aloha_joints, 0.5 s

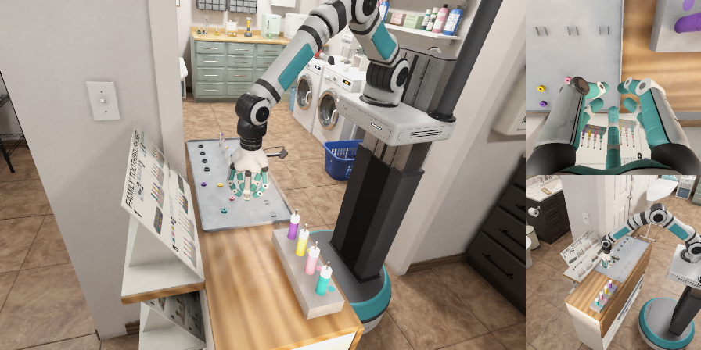R joints -18 48 86 0 47 -13, 640 187 127, 0 0 -100, 86 51 0, 34, tips 0 -24 147, 23 -7 147, 15 20 147, -15 20 147, -24 -8 147. Torso joints 814. Base. Camera 902 851 632, -35 -77 -53, -93 37 9
[-0.309, 0.834, 1.495, 0.007, 0.814, -0.234, 0.21, 0.000, -0.024, 0.147, 0.023, -0.007, 0.147, 0.015, 0.020, 0.147, -0.015, 0.020, 0.147, -0.024, -0.008, 0.147, 0.814, 0.000, 0.000, 0.000]

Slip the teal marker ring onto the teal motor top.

[-0.188, 1.013, 1.335, -0.002, 0.790, -0.356, 0.21, 0.000, -0.024, 0.147, 0.023, -0.007, 0.147, 0.015, 0.021, 0.147, -0.015, 0.021, 0.146, -0.024, -0.007, 0.147, 0.814, 0.000, 0.000, 0.000]
